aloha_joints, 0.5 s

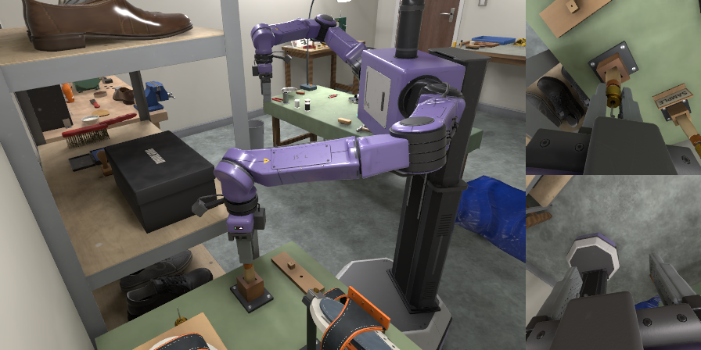R joints 141 60 51 111 80 109 -172, 452 -280 1076, 0 0 -100, 0 -100 0, 94. L joints 100 61 72 74 -52 -99 -149, 566 445 929, 0 0 -100, 19 98 0, 20. Torso joints 744. Base. Camera 547 1048 1454, -4 -88 -48, -100 8 -6
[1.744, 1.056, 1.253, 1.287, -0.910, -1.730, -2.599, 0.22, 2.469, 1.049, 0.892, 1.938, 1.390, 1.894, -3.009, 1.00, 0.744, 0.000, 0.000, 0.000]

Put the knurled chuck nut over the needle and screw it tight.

[1.776, 1.054, 1.205, 1.291, -0.900, -1.707, -2.312, 0.32, 2.469, 1.049, 0.892, 1.938, 1.390, 1.894, -3.010, 1.00, 0.744, 0.000, 0.000, 0.000]
